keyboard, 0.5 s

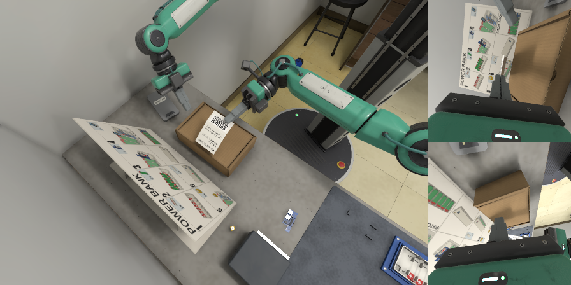R -102 554 397, 36 82 -45, 79 0 62, 0. L 31 535 334, -76 33 -56, 22 94 26, 0. Base. Camera 697, -2 90 43, 100 3 0

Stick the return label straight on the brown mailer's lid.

L> a7 f3 w16
